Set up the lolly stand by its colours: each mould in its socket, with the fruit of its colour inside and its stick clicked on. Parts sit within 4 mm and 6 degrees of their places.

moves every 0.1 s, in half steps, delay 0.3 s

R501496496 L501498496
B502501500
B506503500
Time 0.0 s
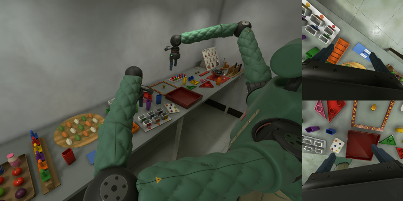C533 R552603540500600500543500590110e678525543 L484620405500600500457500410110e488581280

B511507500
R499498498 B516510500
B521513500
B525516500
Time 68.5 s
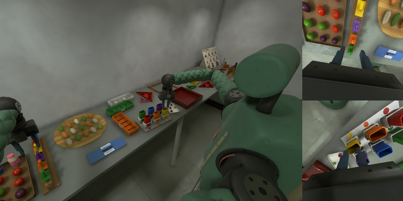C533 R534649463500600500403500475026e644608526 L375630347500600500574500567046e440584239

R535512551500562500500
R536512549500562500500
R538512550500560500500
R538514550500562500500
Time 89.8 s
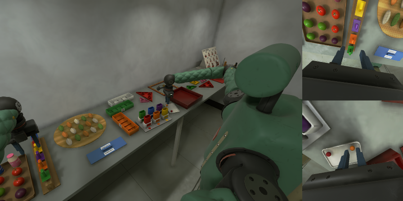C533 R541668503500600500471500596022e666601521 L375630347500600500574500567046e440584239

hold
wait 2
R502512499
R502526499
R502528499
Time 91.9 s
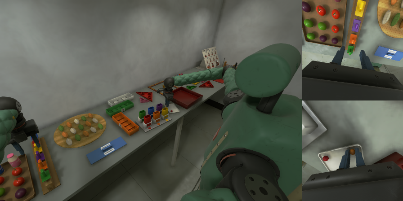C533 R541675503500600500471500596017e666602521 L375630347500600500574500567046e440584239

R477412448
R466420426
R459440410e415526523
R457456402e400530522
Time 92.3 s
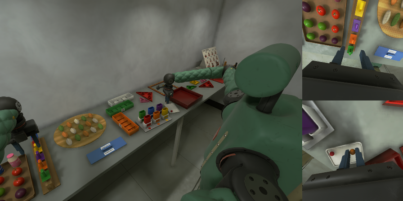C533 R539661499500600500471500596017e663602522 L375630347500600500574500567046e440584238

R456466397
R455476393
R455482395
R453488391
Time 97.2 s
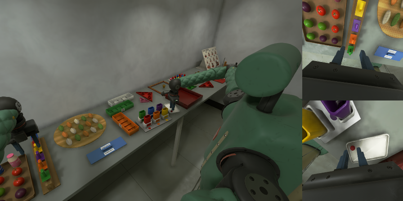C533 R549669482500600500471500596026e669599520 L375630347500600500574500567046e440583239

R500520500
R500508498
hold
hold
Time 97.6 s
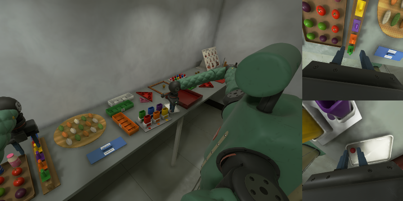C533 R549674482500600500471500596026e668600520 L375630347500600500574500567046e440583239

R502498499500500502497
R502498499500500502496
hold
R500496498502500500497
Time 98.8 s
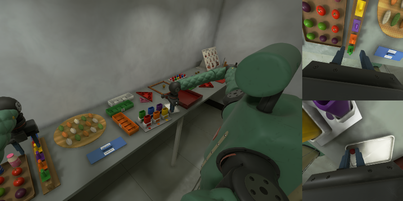C533 R549673482499600500471500596017e669600520 L375630347500600500574500567046e440583239

R455406457
R434418438e382544532
R419436424
R412452418
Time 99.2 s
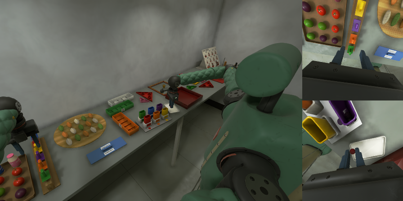C533 R545659478499600500471500596017e666600521 L375630347500600500574500567046e440583239

R409466413
R410476411
R408484409
R410494411
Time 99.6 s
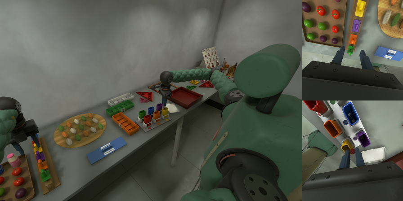C533 R525646461500600500471500596017e630612528 L375630348500600500574500567046e440584239

R418508419e358528475
R438526438e400506479
R462534462e442496486
R485532484e475502492
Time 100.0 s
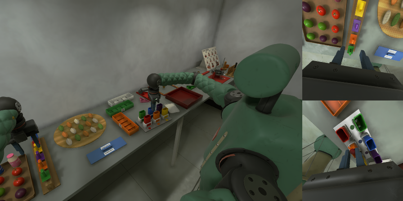C533 R505645442500600500471500596017e595620525 L375630347500600500574500567046e440583239

R499522498e497512497
hold
hold
R502498500
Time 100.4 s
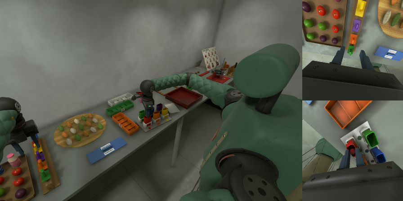C533 R499652437500600500471500596017e588619523 L375630347500600500574500567046e440583238

hold
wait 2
R504498501
hold
hold
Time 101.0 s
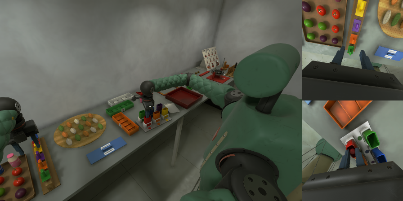C533 R499653437500600500471500596017e589620523 L375630347500600500574500567046e440583238

R502498500
hold
R502498500500500500540
R502498500500500500540
R502496500500500500540
hold
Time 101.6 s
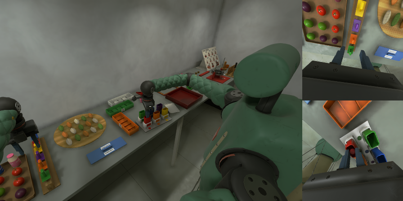C533 R500653437500600500471500596020e589620524 L375630347500600500574500567046e440583238

R502498499
hold
R502494500
R506472512
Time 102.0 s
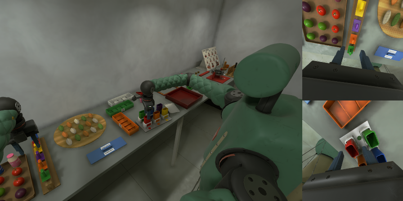C533 R500653438500600500471500596060e589620524 L375630347500600500574500567046e440583238

R508448527
R515440559
R523444596
R528454617
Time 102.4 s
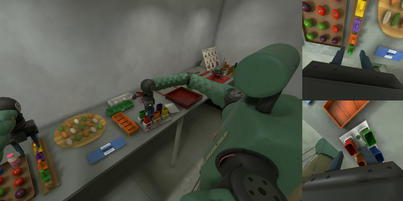C533 R500649439500600500471500596060e590619524 L375630347500600500574500567046e440583238

R529464622
R527474623e590476511
R527480623e579476504
R527482623
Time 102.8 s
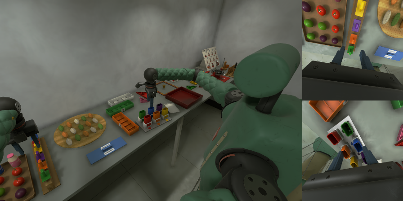C533 R506638463500600500471500596060e611611528 L375630347500600500574500567046e440583238

R527484621
R527484623
R527482623
R526484619
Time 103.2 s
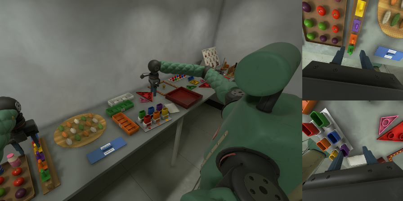C533 R511635487500600499471500596060e626606528 L375630347500600500574500567046e440583238

R524484608
R520486589
R515488561
R506492528
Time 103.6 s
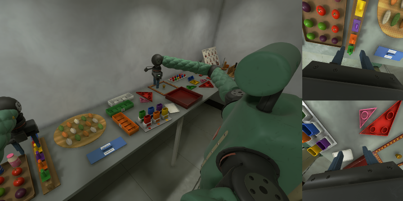C533 R517631517500600499471501596060e641603527 L375630347500600500574500567046e440583238

hold
hold
hold
hold
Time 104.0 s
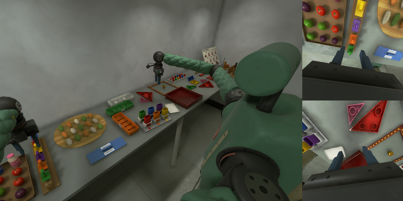C533 R519630525500600499471501596060e643602527 L375630347500600500574500567046e440583238

hold
R499496496
R499496494
hold
R501496496
hold
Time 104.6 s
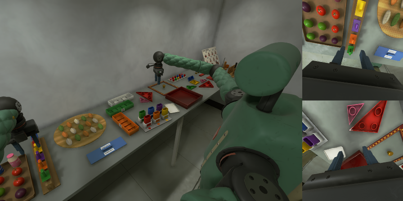C533 R519630525500600500471500596060e643603527 L375630348500600500574500567046e440583238

hold
B502498500
B508490500
B515479500
B521472500
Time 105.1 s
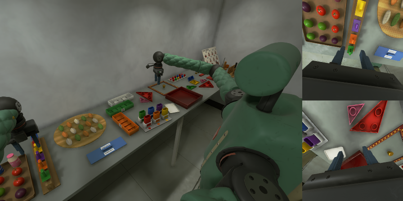C533 R519630525500600500471500596060e643603527 L375630348500600500574500567046e440583239

B522471499
B520474499
B513482499
hold
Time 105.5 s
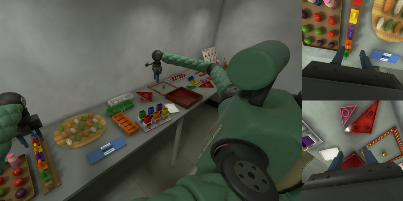C533 R516631539500600500471500596060e640603540 L372630362500600500574500567046e437583252

hold
hold
hold
hold
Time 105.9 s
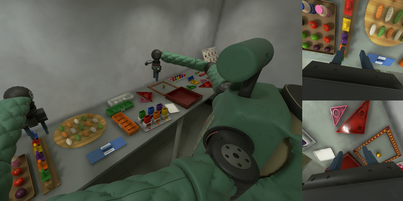C533 R516630543500600500471500596060e640602546 L371630366500600500574500567046e436583256

hold
hold
hold
hold
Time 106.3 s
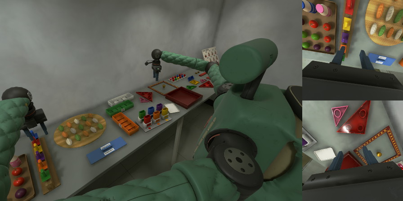C533 R516631544500600500471500596060e640603545 L371630367500600500574500567046e436583258

hold
L494518490500500500486
L484538482
L476556472
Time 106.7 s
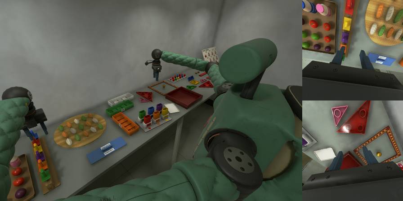C533 R516630543500600500471500596060e640603545 L371630366500600500574500567046e436583257

L473564467
L478554470502498500500
L485536478
L492514490
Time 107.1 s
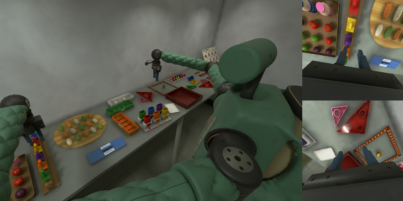C533 R516630544500600500471500596060e640603545 L367639363500600500574500567032e436586256

L501504496
L502498499
hold
hold
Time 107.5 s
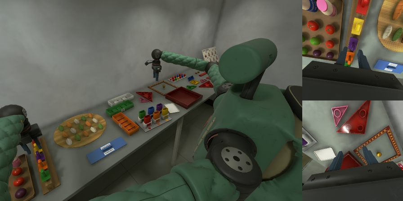C533 R516630544500600500471500596060e640603545 L364646359500600500574500568032e436590254

hold
L502518499
L502540499
L500552498
L500548498
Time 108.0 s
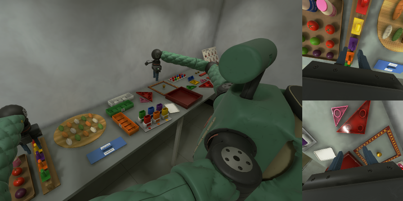C533 R516630544500600500471500596060e640603545 L364648359500600500574500568032e436591254

L500538498e494512519
L500526498
L502510499
hold
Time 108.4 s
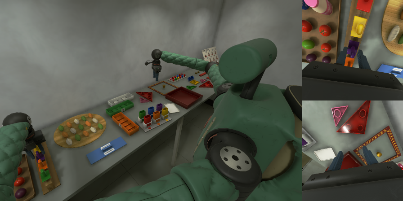C533 R516630544500600500471500596060e640603545 L364659360500600500574500568032e436595255

L500498498
hold
hold
hold
hold
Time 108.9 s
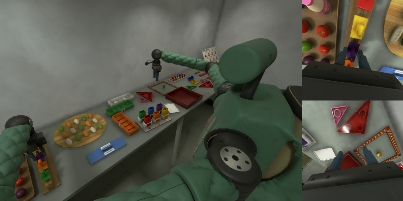C533 R516630544500600500471500596060e640603545 L364661360500600500574500568032e436595255

L500498498
hold
hold
L500498498500500500475
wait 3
L500494498
L501474496500500500495
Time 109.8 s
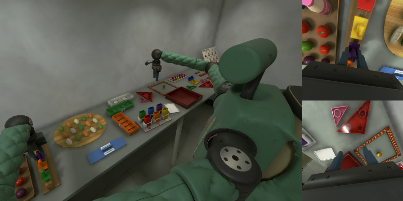C533 R516630544500600500471500596060e640603545 L364660360500600500574500568012e436595255

L503444497
L504410499
L511388505500504500500
L536390523500510500500
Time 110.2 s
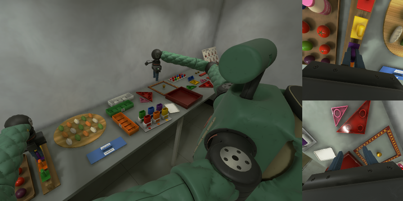C533 R516630544500600500471500596060e640603545 L364657360500600500574500568011e436593255

L560412543500516500500
L583446558500524500500e492476527
L595480567500530498500
L602496573500534498500
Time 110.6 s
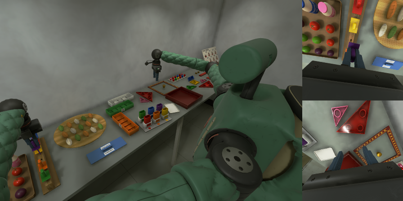C533 R516630544500600500471500596060e640603545 L369635363499600500577500564011e436585256

L603502571500534498500
L606502574500534500500
L606500574500534500500e483496554
L602498573500534498500
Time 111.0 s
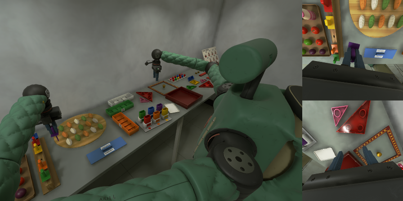C533 R516630544500600500471500596060e640603545 L387631376500600500588500547011e435583259

L604498573500534498500
L606500574500534498500
L602500573502534499500
L603500571502534500500e485498581
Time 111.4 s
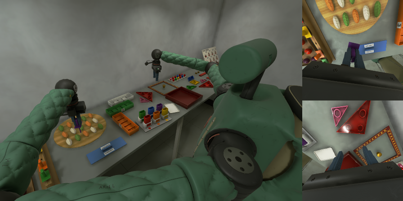C533 R516630544500600500471500596060e640603545 L413631395500600500598500520011e432582271

L606498574500534500500e486496587
L604496573500532500500e489498594
L601500571500532498500e492500597
L601500571500534498500
